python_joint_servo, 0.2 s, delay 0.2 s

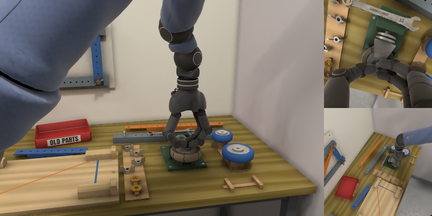R joints 7 138 -37 122 -43 28 -162, 404 -711 68, -1 0 -100, 11 -99 0, 1, tips 0 -14 158, 15 11 160, -15 8 159. Torso joints 466. Base. Camera -316 -415 434, 91 -28 -30, -30 -96 -2
arm.servo_j([0.125, 2.415, -0.647, 2.133, -0.758, 0.487, -2.822])
arm.gripper.move(0.001)
arm.move_thumb(0.000, -0.014, 0.158)
arm.move_index(0.015, 0.011, 0.160)
arm.move_middle(-0.015, 0.008, 0.159)
torso.move(0.466)
base.move(0.000, 0.000, 0.000)

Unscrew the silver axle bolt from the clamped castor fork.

arm.servo_j([0.168, 2.371, -0.628, 2.130, -0.833, 0.477, -2.730])
arm.gripper.move(0.008)
arm.move_thumb(0.000, -0.018, 0.158)
arm.move_index(0.015, 0.015, 0.160)
arm.move_middle(-0.015, 0.012, 0.159)
